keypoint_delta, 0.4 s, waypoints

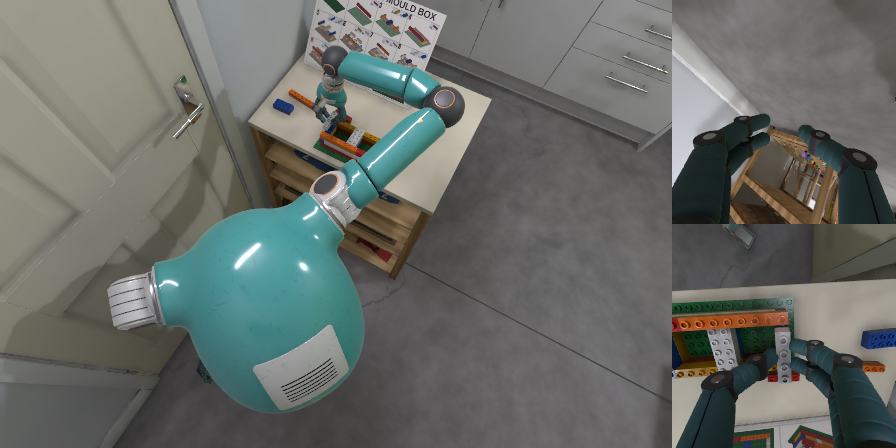R -2 971 781, -6 100 3, -87 -7 50, 10, tips 0 -14 144, 12 13 146, -12 13 146. L -428 1594 77, 6 66 -75, 79 43 44, 30, tips 0 24 146, 12 -23 147, -12 -23 147. Base. Camera 1828, 2 91 40, 100 -2 0

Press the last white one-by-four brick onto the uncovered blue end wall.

R501504502490499505506500495t500522489i500482492m500482492 L500500500496498498504502502t500500499i500500500m500500500 B500500500
